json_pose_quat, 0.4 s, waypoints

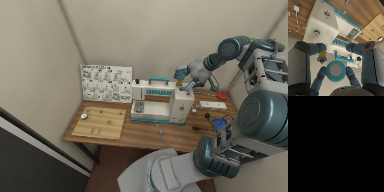R 354 -273 1119, 49 11 -87, 60 67 43, 78, tips 0 -48 158, 47 0 157, 0 49 158, -49 0 158. Base. Head -26 47. Camera 11 128 1531, 61 -30 -74, -44 -90 0
{"arm": {"position": [0.354, -0.273, 1.119], "rotation": [0.211, 0.376, 0.890, 0.151], "gripper": 0.078, "thumb": [0.000, -0.048, 0.158], "index": [0.047, 0.000, 0.157], "middle": [0.000, 0.049, 0.158], "ring": [-0.049, 0.000, 0.158]}, "base": [0.000, 0.000, 0.000], "head": [-0.455, 0.826]}

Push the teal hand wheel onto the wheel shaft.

{"arm": {"position": [0.303, -0.373, 1.086], "rotation": [0.296, 0.104, 0.941, 0.122], "gripper": 0.063, "thumb": [0.000, -0.047, 0.157], "index": [0.048, 0.000, 0.158], "middle": [0.000, 0.022, 0.151], "ring": [-0.021, 0.000, 0.150]}}
